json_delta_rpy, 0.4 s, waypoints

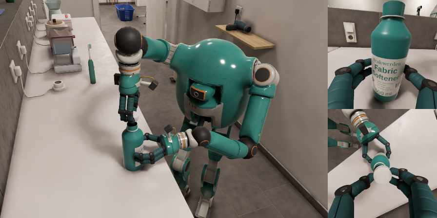R 617 -104 231, 0 0 -100, 97 23 0, 29, tips 0 -24 145, 12 24 146, -12 21 146. L 612 -90 78, 63 -77 -11, -77 -63 0, 62, tips 0 52 145, 12 -28 147, -12 -28 147. Camera 1165 245 686, -76 -33 -56, -42 90 4

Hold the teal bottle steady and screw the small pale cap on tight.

{"right": {"position": {"x": -6.5, "y": -5.0, "z": -19.4}, "grip": 0.12, "thumb": {"thumb_x": 0.0, "thumb_y": 28.5, "thumb_z": -12.5}, "index": {"index_x": 0.0, "index_y": -24.4, "index_z": -9.4}, "middle": {"middle_x": 0.0, "middle_y": -21.9, "middle_z": -8.9}}, "left": {"position": {"x": 0.6, "y": -0.2, "z": -1.3}, "rotation": {"roll": 0.2, "pitch": 0.1, "yaw": 0.0}, "grip": 0.38, "thumb": {"thumb_x": 0.0, "thumb_y": -37.5, "thumb_z": -5.8}, "index": {"index_x": 0.0, "index_y": 28.6, "index_z": -9.9}, "middle": {"middle_x": 0.0, "middle_y": 28.6, "middle_z": -9.9}}}
